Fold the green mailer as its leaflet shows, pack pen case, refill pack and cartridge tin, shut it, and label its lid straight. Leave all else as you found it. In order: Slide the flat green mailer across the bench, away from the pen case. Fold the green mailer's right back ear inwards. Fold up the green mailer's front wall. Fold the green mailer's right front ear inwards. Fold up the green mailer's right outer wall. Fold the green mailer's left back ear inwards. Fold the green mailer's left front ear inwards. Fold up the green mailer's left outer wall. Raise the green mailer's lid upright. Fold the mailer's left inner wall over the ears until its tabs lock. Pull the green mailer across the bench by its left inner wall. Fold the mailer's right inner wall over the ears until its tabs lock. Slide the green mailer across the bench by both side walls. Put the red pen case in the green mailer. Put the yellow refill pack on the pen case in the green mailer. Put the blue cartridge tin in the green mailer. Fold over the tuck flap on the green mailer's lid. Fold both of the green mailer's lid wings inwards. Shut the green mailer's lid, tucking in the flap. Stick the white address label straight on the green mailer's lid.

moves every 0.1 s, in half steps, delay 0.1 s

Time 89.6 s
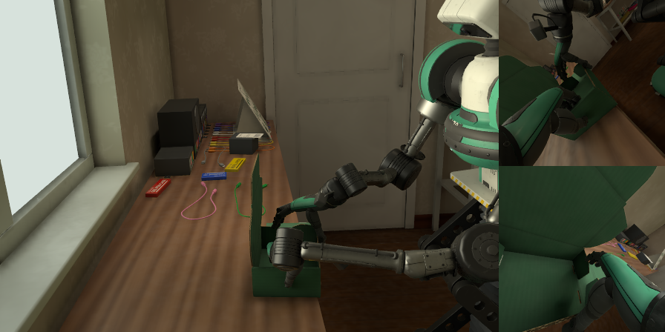C517 R524637540484598511422481560096t515475616i521618617m505619618r488620614l472616594e602610587 L513640490486596526483524404030t515454623i521407627m504411625r488410622l472408608e592599437

L498504506486498502500i500503500m500503500
Lt501487494i500503500m500504500
Lt501486494i500504500r500501500
Lt501485494m500504500r500502500
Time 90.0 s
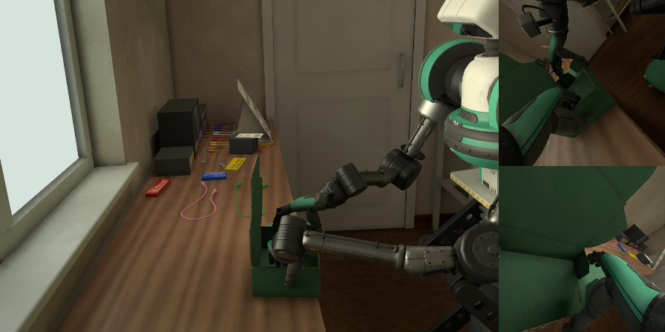C517 R524637540484598511422481560096t515475616i521618617m505619618r488620614l472616594e602610587 L513641490484597518484516403027t515453623i521408627m504412625r488411622l472408608e593599436

Lt502484493i500504500l500501500
L500502504500500498500t502484493i500505501m500505500
Ri500480506 L498502502510502498500t502484493r500499500
L498500500522504496500t502483492i500506500m500506499
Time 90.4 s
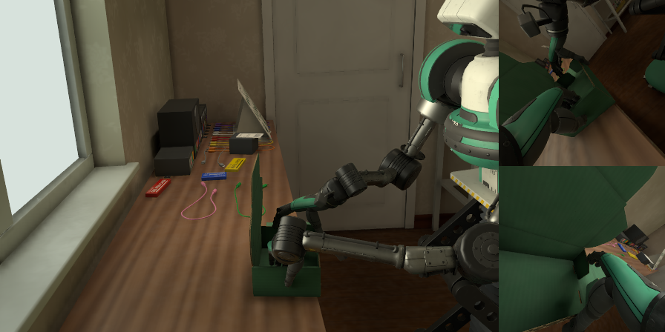C517 R524637540484598511422481560096t515475616i521617617m505619618r488620614l472616594e602610587 L513641490485597519484517403024t515450622i521410627m504413625r488413622l473409608e593599436

L498500500528504496500
Ri500481507 L498500500528504496500t502484492i500506500m500506499r500501500
L498500500530506496500t502483492i500506500m500506499r500504500l500501501
L496500500528506496500m500506499
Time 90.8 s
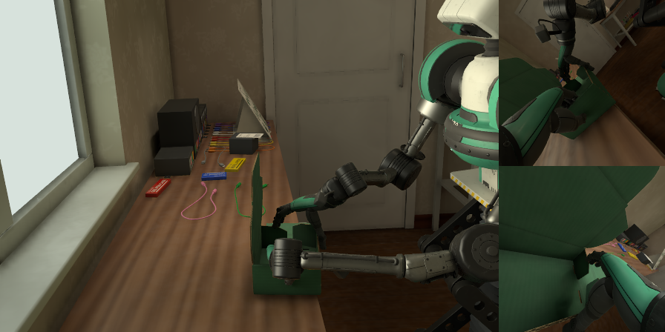C517 R525637540485598510422481560096t514475616i521618616m505619618r488620614l472616594e602610587 L513641490489591539481536409018t515447621i521413627m504415625r488412622l472409608e592600438

Rt503500501 L498500502518504498500t502484492i499506500m500507499r500501500
Lt503482492i499508500m500507499r500498500l500502501
L498500506492498500500t503481491m500507499
Rt503501500 L498500508478496502500t503479489i500509499m500507498r500501500
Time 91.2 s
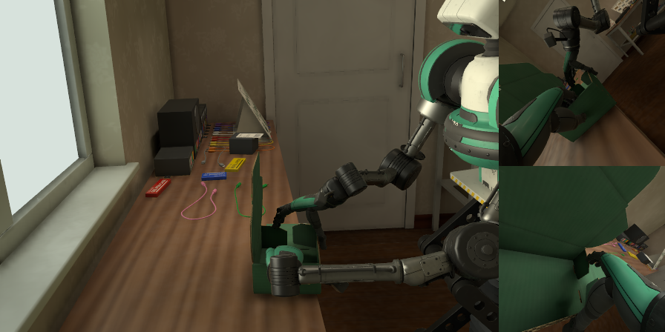C517 R525637540485598510422482560096t514475616i521618617m504619618r488620614l472616594e602610587 L513641489490588547480545413016t515447622i521414627m504416625r488414622l472411609e591600440

Rt502501500 L500500510474496502500t504476488i500511499m500510498r500505500
Rt502501500 L500500512472496504500t504476487i500511499m500511498
Rt503500500 L500500512472494504500t504474486i500512499m500511498r500505500
Ri501480507 L500502512472494504500t504473484i500513498m500511498r500505499
